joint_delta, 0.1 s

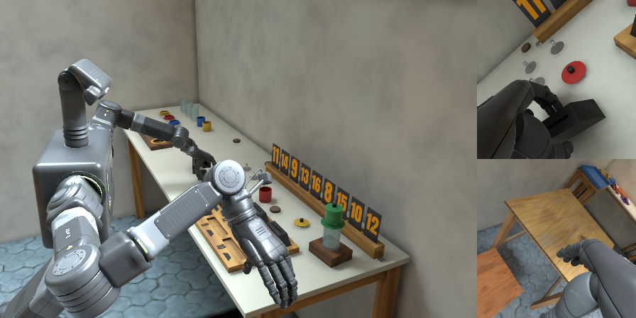R joints 124 81 -97 107 -116 102 -107, 425 -503 291, 1 0 -100, 57 -82 0, 96, tips 15 -12 123, 21 106 124, 4 106 125, -13 107 122, -28 104 102. L joints 66 91 -85 98 65 -35 36, 425 548 30, 0 0 -100, -97 -24 0, 48, tips 15 -15 124, 24 -78 125, 6 -78 125, -10 -40 66, -21 -39 59. Torso joints 266. Base. Camera 237 -1158 850, 18 90 -40, 98 -19 -1

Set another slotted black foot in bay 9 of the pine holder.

Rt500500500m500500500r500500500 L500501500501499500501499t500498500i500502500m500501500r500500500l500500500 B500500500
